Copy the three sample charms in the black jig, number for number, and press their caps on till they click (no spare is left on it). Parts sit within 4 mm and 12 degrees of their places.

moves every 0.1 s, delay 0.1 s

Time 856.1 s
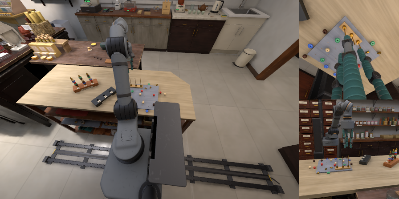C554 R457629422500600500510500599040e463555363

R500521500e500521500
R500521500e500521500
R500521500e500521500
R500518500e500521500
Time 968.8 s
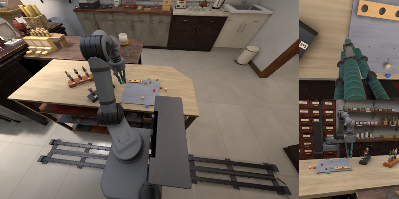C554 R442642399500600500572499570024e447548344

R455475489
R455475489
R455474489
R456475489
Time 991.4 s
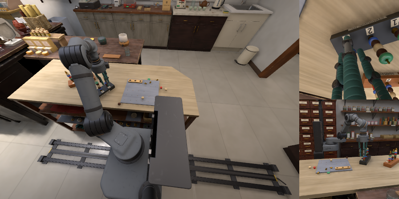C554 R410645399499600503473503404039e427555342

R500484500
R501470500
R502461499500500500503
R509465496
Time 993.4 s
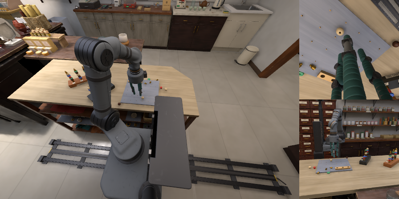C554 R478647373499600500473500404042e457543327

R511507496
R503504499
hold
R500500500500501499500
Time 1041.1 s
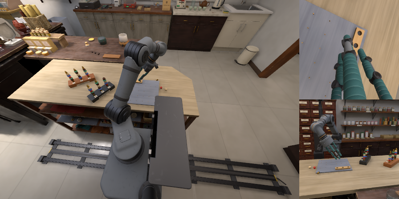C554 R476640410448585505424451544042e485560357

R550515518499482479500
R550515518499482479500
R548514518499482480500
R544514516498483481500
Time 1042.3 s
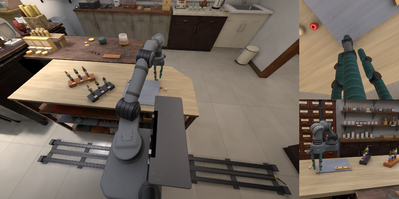C554 R516652424504599490400503498042e493577376

R499502501499504499500
R498503502497508498500
R498505502496511498485
R498509501496510498500
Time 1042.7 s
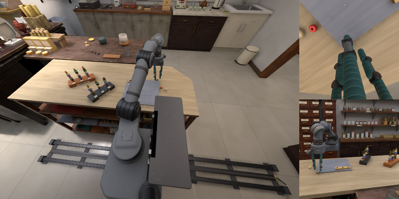C554 R516653424505599488400505505042e493579378

R499512500497508498500
R500513500498505499500
R501512499
R501509499
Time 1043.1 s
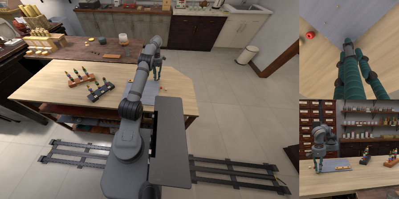C554 R515658424506598482402509517027e494587381

R500505499500500500482
hold
hold
hold
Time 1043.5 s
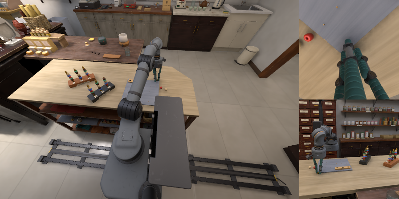C554 R515660424506598482402509517020e494587381

hold
hold
R500500500
R500496500
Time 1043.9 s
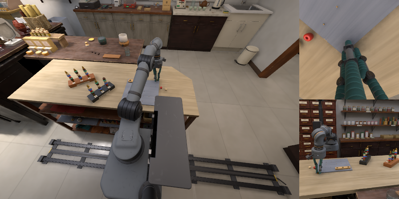C554 R515660424506598482402509517017e494587381

R498490499500501500500
R490482498500502503500
R480477495498504507500
R467479492497507511500
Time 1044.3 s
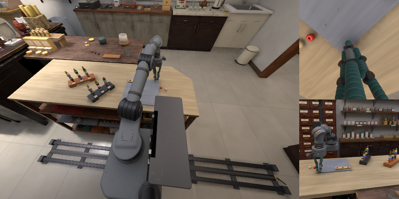C554 R514656424504598482402507518017e494585381

R456484489496510515500
R448485487495511517500
R447486487495511518500
R447486487494511518500
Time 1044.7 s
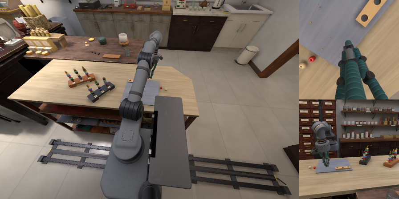C554 R496647420482596478406489532017e493582380

R447486487493511518500
R447486488493511518500
R447486488493510518500
R448485488492510518500
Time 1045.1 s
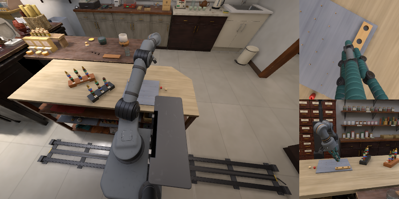C554 R473641415453585476418469549017e489577377

R448485488491510518500
R448484488492509517500
R448484488492508517500
R448485488490508517500
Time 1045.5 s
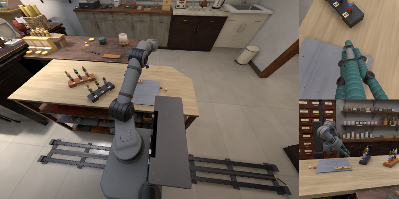C554 R449634410429566476437456564017e482574373

R449485489489507518500
R450484489490507518500
R451485489490507517500
R456488490491506515500
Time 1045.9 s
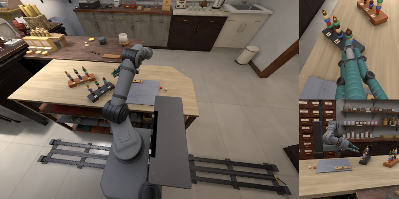C554 R427628405412541477458453577017e475574370

R464492492493505512500
R478497495495503508500
R490501497
R497502499
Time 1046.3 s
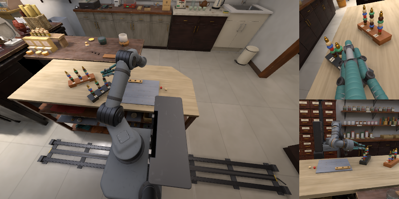C554 R411624402404522481472455585017e468575369

R499501500500500500500
hold
hold
R500502500
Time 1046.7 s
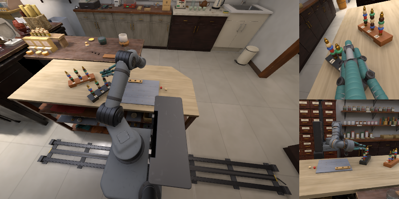C554 R410624401404521480473456585017e468575369

R499504501
R498507501
R499508500
R500506500
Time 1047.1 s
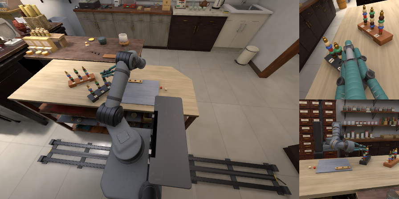C554 R410627402404521480473455585017e468576370

R500503500
R500501500
hold
hold
R500503500
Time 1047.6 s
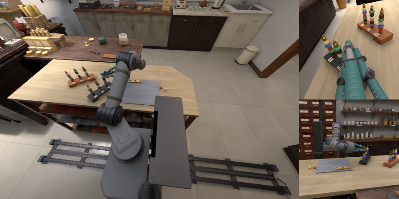C554 R410628402404521481473455585017e468577370

R500505500
R500506500
R500508500
R500509500
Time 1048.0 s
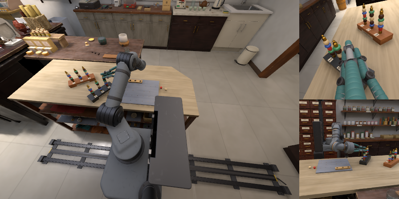C554 R410628402404520481474455585017e468578371

hold
hold
hold
R500505499
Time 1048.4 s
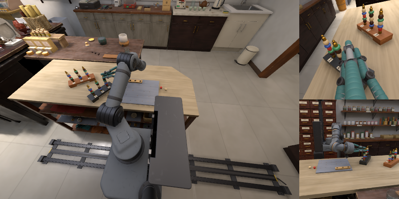C554 R410629402404519481474455586017e468579372

R500502499500499498511
hold
hold
hold
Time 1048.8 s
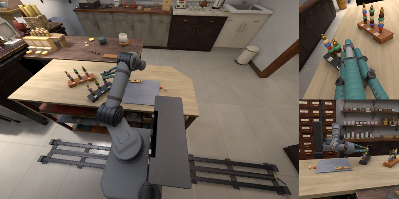C554 R410629402404520480473455585025e468578371

R500499500
R503497501
R508494502
R515486503
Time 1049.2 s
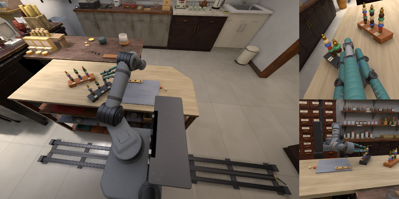C554 R411628402404521480473456585028e468578371

R519477504500500500540
R520468504500500500540
R519462503500500500540
R516459503500500500540
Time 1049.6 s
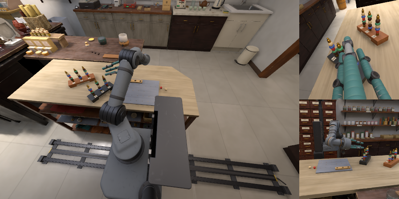C554 R419617403404521481473456586039e473573369

R514459503500500501540
R512463502500499501540
R510468502500499501540
R507477502500500501540
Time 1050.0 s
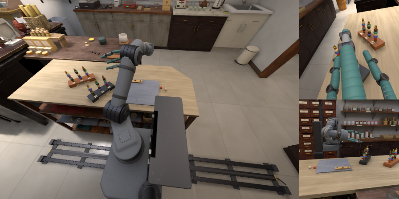C554 R425600405404522481473456585075e476566366

R504486501
R501494500
R500498500
hold
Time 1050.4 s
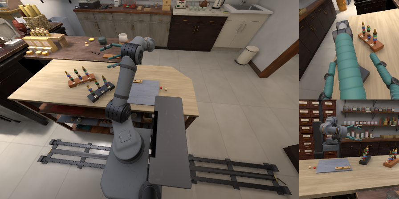C554 R427595405404521481473455585110e478564365

hold
hold
hold
hold
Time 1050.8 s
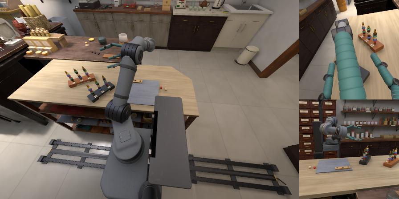C554 R427594405404521481473455585110e478564365

hold
hold
hold
hold
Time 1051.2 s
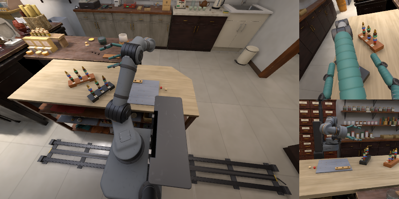C554 R427594405404521481473455585110e478564365

done
